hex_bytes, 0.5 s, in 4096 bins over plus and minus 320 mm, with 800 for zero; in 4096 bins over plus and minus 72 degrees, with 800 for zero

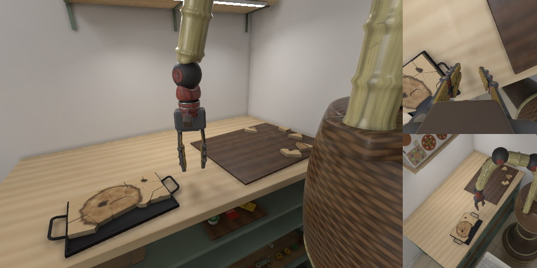R -41 313 551, 0 100 -1, 100 0 4, 49. Base. Camera 385, -2 36 93, 100 5 0

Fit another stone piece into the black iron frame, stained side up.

A29AA38037F88037A4A13800800800
